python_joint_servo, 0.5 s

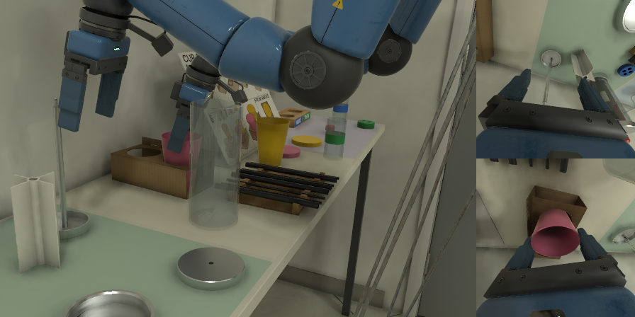R joints -21 14 84 0 -80 0, 556 -31 106, 29 11 -95, -36 93 0, 83. L joints 1 12 106 -3 -105 12, 541 238 207, 22 6 -97, -26 97 0, 94. Torso joints 789. Base. Camera 30 747 362, 43 -85 -30, -89 -46 4
right.servo_j([-0.371, 0.242, 1.473, -0.003, -1.401, 0.001])
right.gripper.move(0.083)
left.servo_j([0.021, 0.218, 1.845, -0.060, -1.838, 0.215])
left.gripper.move(0.094)
torso.move(0.789)
base.move(0.000, 0.000, 0.000)

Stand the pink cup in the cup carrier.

right.servo_j([-0.371, 0.242, 1.472, -0.002, -1.400, 0.001])
right.gripper.move(0.094)
